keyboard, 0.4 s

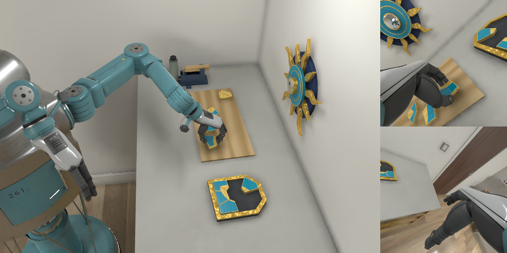R -278 647 490, 0 100 0, 71 0 -71, 96, tips 15 -12 123, 21 106 124, 4 106 125. L 59 916 863, 0 100 1, -99 0 -17, 33, tips 15 -23 124, 24 -70 125, 6 -72 125. Camera 966, -1 70 71, 100 2 0

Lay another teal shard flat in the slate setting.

L> d16 r18 s38 e23 x15
